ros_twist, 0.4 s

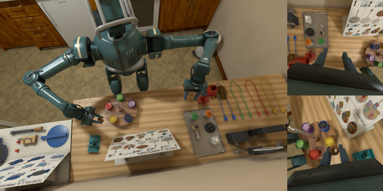R 431 -185 994, 11 51 -85, 98 -20 1, 25. L 406 369 1142, 33 -7 -94, -22 -98 0, 48. Base. Camera 660 87 1920, -36 3 -93, 12 99 -2

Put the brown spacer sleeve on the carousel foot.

right_twist: {linear: {x: -0.159, y: 0.122, z: 0.119}, angular: {x: 0.02, y: 0.01, z: 0.32}}
right_gripper: {position: 0.019}
left_twist: {linear: {x: 0.000, y: 0.000, z: 0.000}, angular: {x: 0.00, y: 0.00, z: 0.00}}
left_gripper: {position: 0.048}
cmd_vel: {linear: {x: 0.000, y: 0.000}, angular: {z: 0.000}}
